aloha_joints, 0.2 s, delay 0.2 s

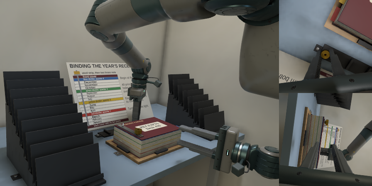R joints -29 16 -49 122 -101 -28 -2, 336 25 94, 93 37 -1, 1 0 100, 40. L joints 83 5 -115 69 -87 63 -72, 655 -8 21, 0 0 -100, -69 73 0, 25. Torso joints 745. Base. Camera -177 580 383, 80 -57 -21, -56 -82 10
[1.446, 0.093, -2.016, 1.203, -1.525, 1.103, -1.255, 0.19, -0.512, 0.282, -0.864, 2.122, -1.755, -0.492, -0.032, 0.31, 0.745, 0.000, 0.000, 0.000]

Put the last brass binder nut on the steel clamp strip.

[1.561, 0.174, -2.023, 1.396, -1.497, 1.118, -1.020, 0.00, -0.513, 0.281, -0.863, 2.124, -1.755, -0.491, -0.034, 0.31, 0.744, 0.000, 0.000, 0.000]
